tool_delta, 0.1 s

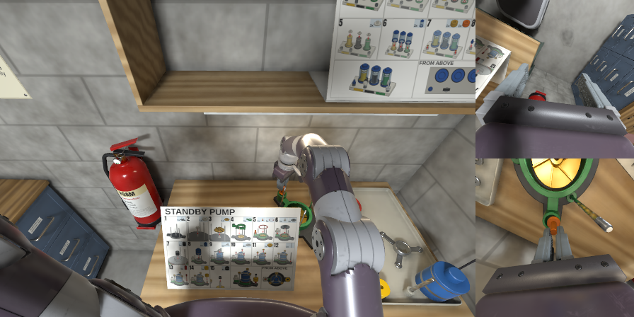R 185 693 557, -1 100 0, -73 0 -68, 11. L -384 589 118, 1 100 0, -96 1 -28, 94. Base. Camera 805, 0 69 72, 100 0 0

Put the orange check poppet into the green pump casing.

R500497501500500500489 L500500500 B500500500
